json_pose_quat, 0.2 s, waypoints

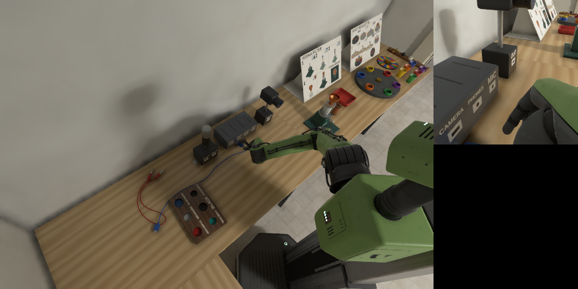R 278 -528 51, 38 -36 -85, -68 -73 1, 21, tips 15 22 125, 15 72 126, 6 44 74, -10 40 66. Base. Camera 493 225 1130, -3 -57 -82, -100 -3 6
{"arm": {"position": [0.278, -0.528, 0.051], "rotation": [0.102, 0.896, -0.352, 0.250], "gripper": 0.021, "thumb": [0.015, 0.022, 0.125], "index": [0.015, 0.072, 0.126], "middle": [0.006, 0.044, 0.074], "ring": [-0.010, 0.040, 0.066]}, "base": [0.000, 0.000, 0.000]}

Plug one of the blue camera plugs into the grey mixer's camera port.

{"arm": {"position": [0.291, -0.540, 0.044], "rotation": [0.103, 0.896, -0.352, 0.250], "gripper": 0.020, "index": [0.015, 0.072, 0.125]}, "base": [0.000, 0.000, 0.001]}
